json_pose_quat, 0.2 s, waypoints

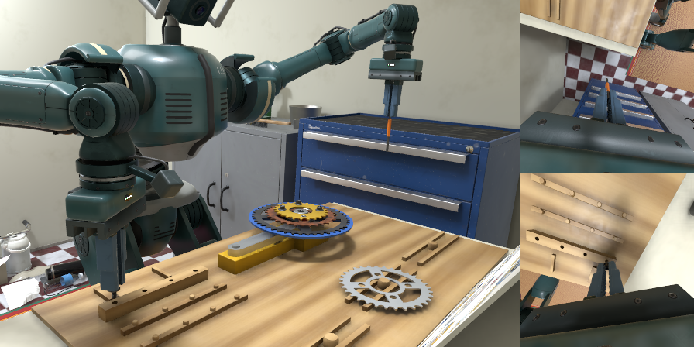R 405 -384 59, 0 0 -100, 54 -84 0, 8. L 408 346 233, 0 0 -100, -100 -3 0, 4. Base. Camera 875 -647 321, -64 73 -23, 75 67 4
{"right": {"position": [0.405, -0.384, 0.059], "rotation": [0.000, 0.960, 0.280, 0.002], "gripper": 0.008}, "left": {"position": [0.408, 0.346, 0.233], "rotation": [0.002, 0.716, -0.698, 0.000], "gripper": 0.004}, "base": [0.000, 0.000, 0.000]}

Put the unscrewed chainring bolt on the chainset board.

{"right": {"position": [0.406, -0.384, 0.058], "rotation": [0.000, 0.960, 0.281, 0.002], "gripper": 0.000}, "left": {"gripper": 0.000}}
